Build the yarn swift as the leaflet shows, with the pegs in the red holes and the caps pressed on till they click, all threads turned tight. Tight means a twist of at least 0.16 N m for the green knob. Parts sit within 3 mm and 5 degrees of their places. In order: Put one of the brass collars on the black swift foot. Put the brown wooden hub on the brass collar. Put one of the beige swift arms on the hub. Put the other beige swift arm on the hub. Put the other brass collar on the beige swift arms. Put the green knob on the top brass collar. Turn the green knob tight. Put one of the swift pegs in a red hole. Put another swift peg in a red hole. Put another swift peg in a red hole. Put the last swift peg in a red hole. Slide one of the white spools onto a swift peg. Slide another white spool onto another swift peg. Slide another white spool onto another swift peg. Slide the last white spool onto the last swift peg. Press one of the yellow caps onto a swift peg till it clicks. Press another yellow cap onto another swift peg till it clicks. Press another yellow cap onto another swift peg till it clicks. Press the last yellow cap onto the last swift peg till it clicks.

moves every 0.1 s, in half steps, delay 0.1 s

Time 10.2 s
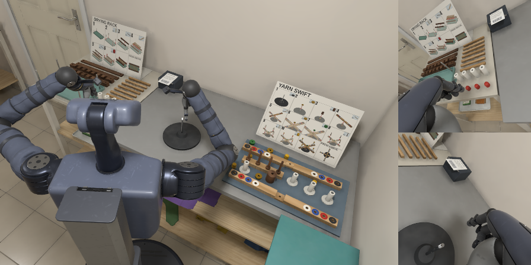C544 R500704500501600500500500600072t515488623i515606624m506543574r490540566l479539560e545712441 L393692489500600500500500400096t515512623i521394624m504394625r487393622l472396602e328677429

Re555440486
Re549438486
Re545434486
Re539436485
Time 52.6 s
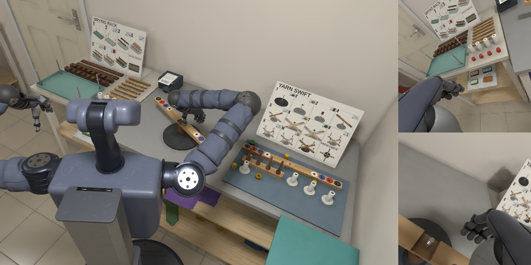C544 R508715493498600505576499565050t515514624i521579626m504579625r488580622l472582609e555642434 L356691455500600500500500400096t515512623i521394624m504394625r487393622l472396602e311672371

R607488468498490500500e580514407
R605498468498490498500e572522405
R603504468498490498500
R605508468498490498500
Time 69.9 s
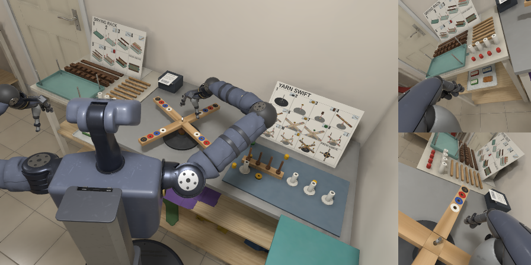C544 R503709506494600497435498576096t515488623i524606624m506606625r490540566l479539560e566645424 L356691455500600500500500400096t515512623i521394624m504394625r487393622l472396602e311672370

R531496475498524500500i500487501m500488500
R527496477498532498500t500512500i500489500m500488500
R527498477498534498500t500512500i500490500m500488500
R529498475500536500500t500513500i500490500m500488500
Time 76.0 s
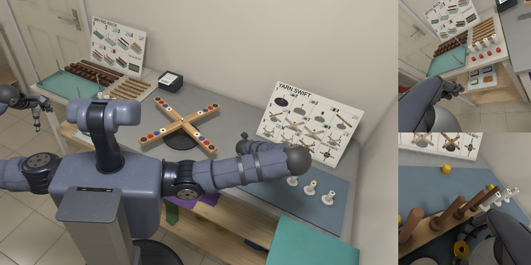C544 R587746441500600500600500503023t515527624i524565625m506566625r490540563l479540557e583648380 L356691455500600500500500400096t515512623i521394624m504394625r487393622l472396602e311672370

Rr500500497l501501498
Rr500500497l501501498e507516486
Rr500500497l500500498e511534476
Re513540474
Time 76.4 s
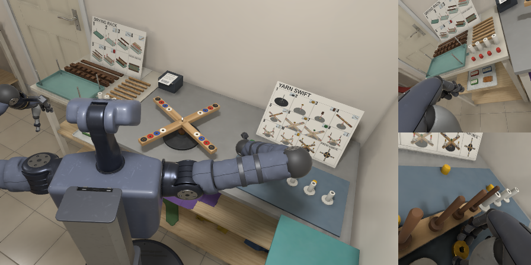C544 R587746441500600500600500503023t515527624i524565625m506566625r490540560l479541554e584649379 L356691455500600500500500400096t515512623i521394624m504394625r487393622l472396602e311672370

Rr500501497l500500498e511538478
Re509534480
Re507532482
Rr499501499l500501499e507530482
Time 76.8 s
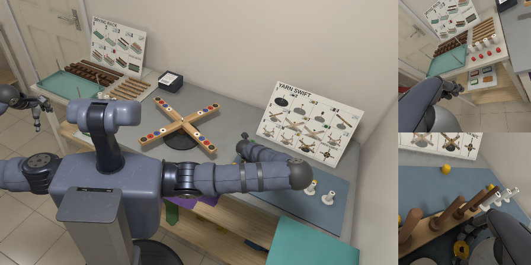C544 R587746441500600500600500503023t516527624i524565625m506566625r490541557l479541552e586657374 L356691455500600500500500400096t515512623i521394624m504394625r487393622l472396602e311672371

Re504528488
Re504526488
Rr500502499e502524492
Re502524492
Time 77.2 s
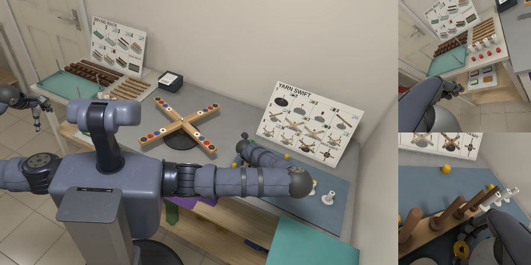C544 R587746441500600500600500503023t515527624i524565625m506566625r490542556l478542551e587663371 L356691455500600500500500400096t515512623i521394624m504394625r487393622l472396602e311672371

Re502522490
Re502522490
hold
Re502520492
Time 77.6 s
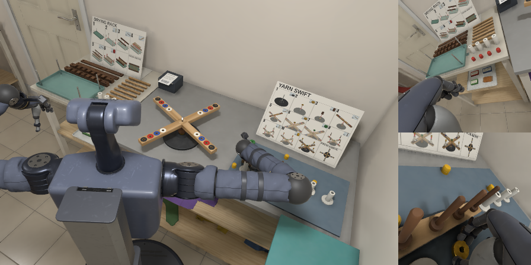C544 R587746441500600500600500503023t515527624i524565625m506566625r490543556l478542551e587668369 L356691455500600500500500400096t515512623i521394624m504394625r487393622l472396602e311672371

hold
Re500520496
Re500522494
hold
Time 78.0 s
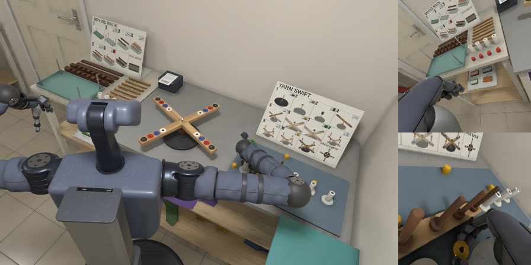C544 R587746441500600500600500503023t516527624i524565625m506566625r490543556l478542551e587671368 L356691455500600500500500400096t515512623i521394624m504394625r487393622l472396602e311672370

hold
hold
R502498500
R502486500
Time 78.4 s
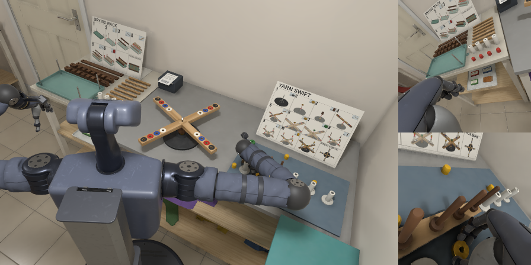C544 R587746441500600500600500503024t516527624i524565625m506566625r490543556l478542551e587673367 L356691455500600500500500400096t515512623i521394624m504394625r487393622l472396602e311673371

R500470500
R492446504
R484428511
R469422521
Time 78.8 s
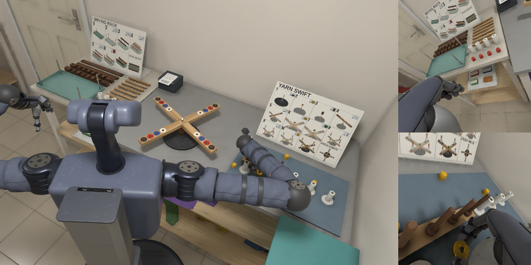C544 R586737441500600500600500503024t516527624i524565625m506566625r490543556l478542551e587673366 L356691455500600500500500400096t515512623i521394624m504394625r487393622l472396602e311673371

R455426530498496500500
R449440534498486500500
R445456536500474500500
R438466542500468500500
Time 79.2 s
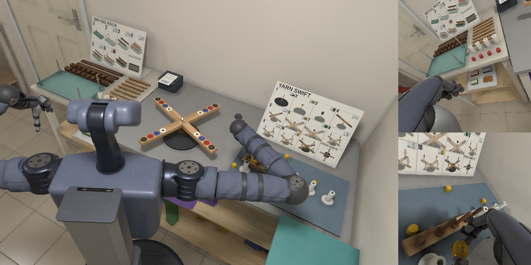C544 R576723448501600500599499510024t516527624i524565625m506566625r490543556l478542551e588674372 L356691455500600500500500400096t515512623i521394624m504394625r487393622l472396602e311673371

R432472545500466502500
R424476551500466502500
R418480555500466500500
R414486557500466500500t500520494m499491497e491506584
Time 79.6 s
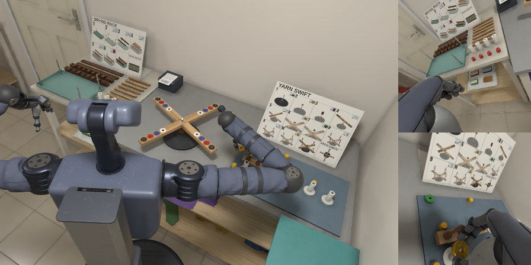C544 R561717458500600500594500535024t516527624i524565625m506566625r490543556l478542551e588676384 L356691455500600500500500400096t515512623i521394624m504394625r487393622l472396602e311673371

R414488557500468500500e483502585 Le502492496
R414490557500468500500e479502587
R414490557500468500500
R414488559502468502500
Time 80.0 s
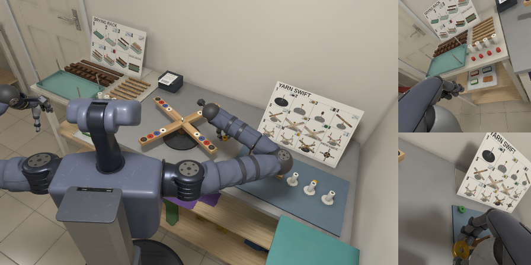C544 R542714470501600499582500557023t514527624i523565625m505566625r490543556l478542551e584678404 L356691455500600500500500400096t515512623i521394624m504394625r487393622l472396602e311672370

R414490559502468502500
R414490557500468500500
R414490555500468500500
R416490555502468500500e456490564
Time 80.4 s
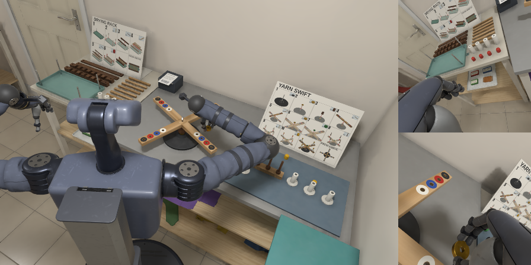C544 R526712481501600499568500573023t514527624i523565625m505566625r490543556l478542551e576678421 L356691455500600500500500400096t515512623i521394624m504394625r487393622l472396602e311672370

R418490555502466502500
R426492549502464502500
R432494543500466500500
R440498540500476500500
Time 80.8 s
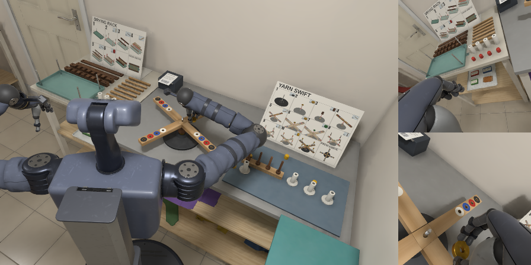C544 R506711494500600500544500590023t514527624i523565625m505566625r490543556l478542551e566677434 L356691455500600500500500400096t515512623i521394624m504394625r487393622l472396602e311672371

R449500536502484502500
R461506527
R475510515t503520494
R488506508500500500500
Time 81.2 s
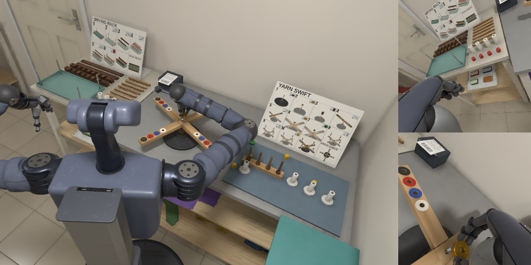C544 R496711501500600500535500594023t514527624i523565625m505566625r490543556l478542551e559678441 L356691455500600500500500400096t515512623i521394624m504394625r487393622l472396602e311672371

hold
hold
R502500498
R502500500502500500500
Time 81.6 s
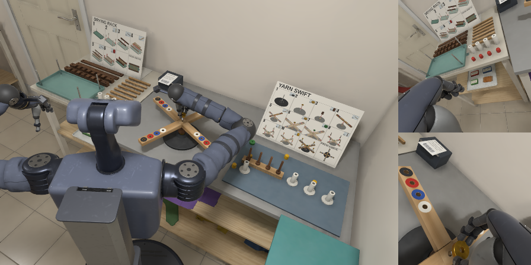C544 R495712502500600500535500594023t515527624i523565625m505566625r490543556l478542551e557678442 L356691455500600500500500400096t515512623i521394624m504394625r487393622l472396602e311672371

R500504500
R498508500
R498510500
R500510500
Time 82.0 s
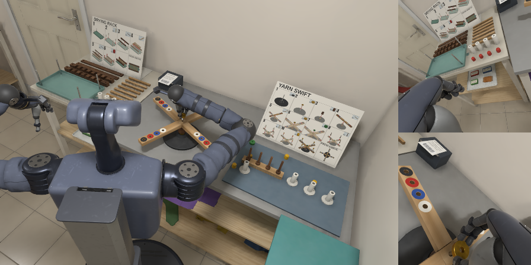C544 R495713502500600501535499594023t515527624i523565625m505566625r490543556l478542551e557679442 L356691455500600500500500400096t515512623i521394624m504394625r487393622l472396602e311672371

R504510500
R504508502
R502508500
R500510500
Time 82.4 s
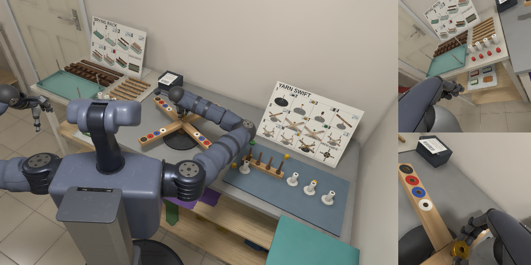C544 R495715502500600501535499594023t515527624i523565625m505566625r490543556l478542551e558680442 L356691455500600500500500400096t515512623i521394624m504394625r487393622l472396602e311672371

hold
hold
hold
R500510500
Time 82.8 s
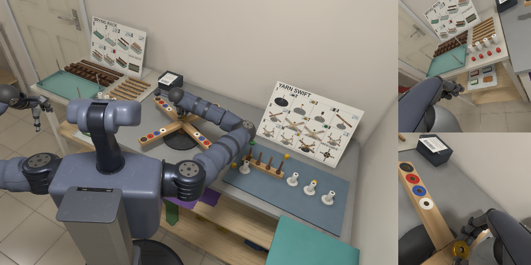C544 R495716502500600500535499594023t515527624i523565625m505566625r490543556l478542551e558681442 L356691455500600500500500400096t515512623i521394624m504394625r487393622l472396602e311672371

R500520500
R500522498
R500518498t501515496i499491498m501493498
R502520500500500500500t500505499i500497499m500498499
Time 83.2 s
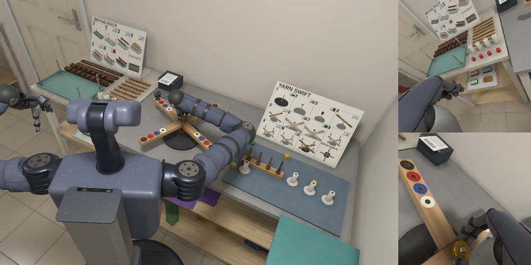C544 R495719502500600501535499594023t515527624i524565625m505566625r490543556l478542551e558682442 L356691455500600500500500400096t515512623i521394624m504394625r487393622l472396602e311672371

Rt500499500i500501500m500501500
Rt500498500i500502500m499502500
R500502500t500497500i499503500m500503500
R500502500t500496500i500504500m500504500
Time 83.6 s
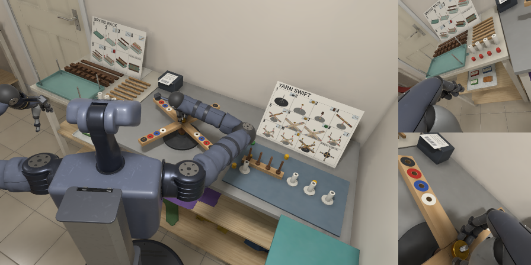C544 R495721502500600501535499594027t515525624i524567625m505567625r490543556l478542551e558683441 L356691455500600500500500400096t515512623i521394624m504394625r487393622l472396602e311672371

Rt500491500i500509500m500508500r500498504l500498504
Rt500490500i500509500m501507500l500499503
Rt499490500i500508500r500498507l501498506
Rt499493500i500503500m501503500r500500504
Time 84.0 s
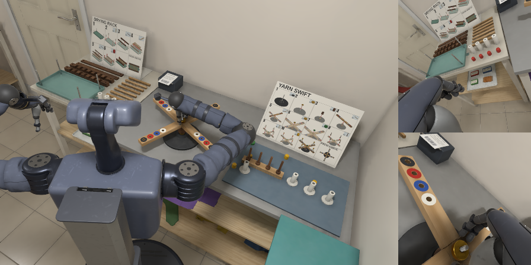C544 R495721502500600501535499594044t515517624i524576625m506575625r490541559l478540554e558683441 L356691455500600500500500400096t515512623i521394624m504394625r487393622l472396602e311672371

R504496500i500499500r500500504l500500503e506492496
R510488498t500498501l500500502e508486494
R526482497t500502500i500499500r500499503l500500502
R550484494t500504500
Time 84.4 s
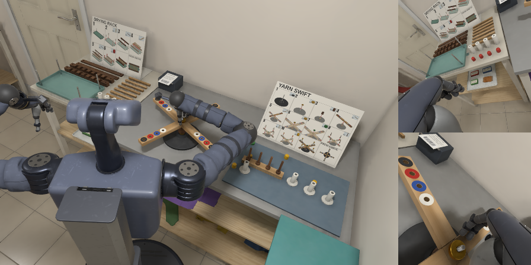C544 R496719502500600501535499594050t515512624i524577625m506577625r490541564l478539558e559682441 L356691455500600500500500400096t515512623i521394624m504394625r487393622l472396602e311672370

R574490493t500504500
R592498492500504502500
R602504492500506500500
R602506490500506500500
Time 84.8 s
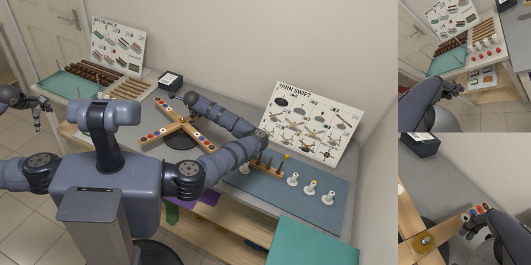C544 R514718500500600501537499593046t515516624i524577625m506577625r490540566l478539560e568681431 L356691455500600500500500400096t515512623i521394624m504394625r487393622l472396602e311672370

R600508490500504500500e547494430
R600512490500504500500e539492433
R602512490500504500500e532494435
R602514490500504500500
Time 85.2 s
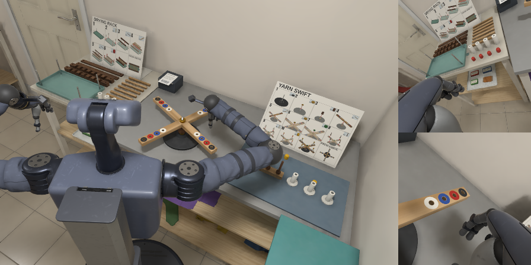C544 R536720498500600501540499592046t515516624i524577625m506577625r490540566l478539560e579680416 L356691455500600500500500400096t515512623i521394624m504394625r487393622l472396602e311672370

R602512492500504500500
R602514492500506500500
R600514490
R600518490500504498500
